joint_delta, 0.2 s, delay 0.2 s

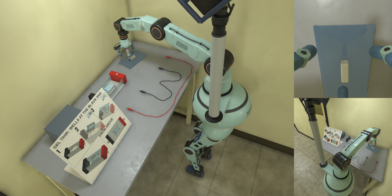R joints 9 65 37 0 73 33, 679 -114 75, -2 0 -100, 73 -68 -1, 86, tips 0 -51 147, 44 26 147, -44 25 147. Torso joints 310. Base. Camera -200 946 1078, 39 -55 -74, -86 -49 -9

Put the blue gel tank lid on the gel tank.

R541498500505495449501t500500500i500500500m500500500 B500500500
